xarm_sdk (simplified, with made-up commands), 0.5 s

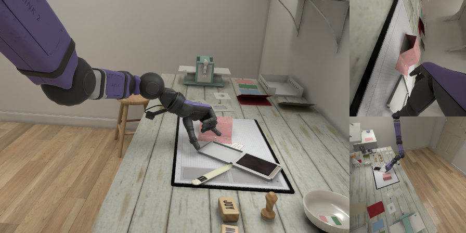R 590 -118 37, -18 -68 -71, 97 -25 -1, 65, tips 15 -10 122, 16 103 119, 6 36 87, -9 32 78, -18 32 71. Base. Camera -155 -371 434, 83 41 -39, 46 -89 4
arm.set_servo_cartesian([590.3, -117.8, 37.2, -179.3, 44.8, 75.8])
arm.set_gripper_position(592)
arm.move_thumb(14.9, -10.0, 122.0)
arm.move_index(15.7, 103.2, 118.6)
arm.move_middle(6.5, 36.4, 86.8)
arm.move_ring(-8.7, 31.6, 78.5)
arm.move_little(-18.3, 32.1, 70.5)
base.move(0.0, 0.0, 0.0)

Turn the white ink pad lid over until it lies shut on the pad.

arm.set_servo_cartesian([587.6, -120.5, 32.1, -179.0, 44.8, 76.4])
arm.set_gripper_position(594)
arm.move_thumb(14.8, -9.7, 122.0)
arm.move_index(15.9, 103.4, 119.0)
arm.move_middle(6.5, 36.4, 86.7)
arm.move_ring(-8.7, 31.6, 78.2)
arm.move_little(-17.8, 32.0, 70.7)
base.move(0.2, 0.1, 0.0)
